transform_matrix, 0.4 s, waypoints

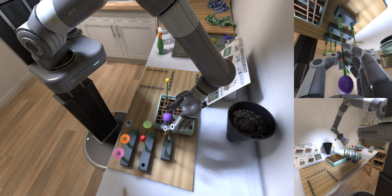R 545 96 257, -30 -55 -78, 81 -58 9, 2, tips 0 -14 176, 30 5 177, 0 11 179, -30 8 177. Base. Camera 682 -148 835, -42 42 -80, 79 60 -10
matrix: 0.499 0.812 -0.303 0.545 0.607 -0.577 -0.546 0.096 -0.619 0.088 -0.781 0.257; gripper: 0.002; thumb: 0.000 -0.014 0.176; index: 0.030 0.005 0.177; middle: 0.000 0.011 0.179; ring: -0.030 0.008 0.177
base: 0.000 0.000 0.000

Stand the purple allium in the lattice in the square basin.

matrix: 0.496 0.812 -0.308 0.545 0.605 -0.578 -0.548 0.096 -0.623 0.086 -0.777 0.263; gripper: 0.000; thumb: 0.000 -0.009 0.174; middle: 0.000 0.005 0.177; ring: -0.030 0.008 0.178
